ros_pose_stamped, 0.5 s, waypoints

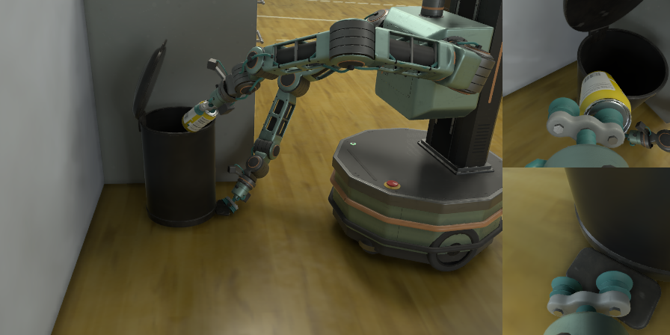R 606 -192 15, 65 38 -66, 52 -85 3, 40. L 697 -36 453, 52 -57 -64, -80 -59 -12, 0. Camera 873 1409 982, -19 -88 -44, -98 21 2
right_pose: {position: {x: 0.6057, y: -0.1925, z: 0.0145}, orientation: {x: -0.875, y: -0.253, z: -0.400, w: 0.099}}
right_gripper: {position: 0.0400}
left_pose: {position: {x: 0.6971, y: -0.0356, z: 0.4526}, orientation: {x: 0.797, y: -0.428, z: 0.401, w: 0.143}}
left_gripper: {position: 0.0000}

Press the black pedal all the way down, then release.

right_pose: {position: {x: 0.6007, y: -0.1959, z: 0.0017}, orientation: {x: -0.877, y: -0.246, z: -0.397, w: 0.111}}
left_pose: {position: {x: 0.7177, y: -0.1437, z: 0.4299}, orientation: {x: 0.806, y: -0.376, z: 0.426, w: 0.166}}
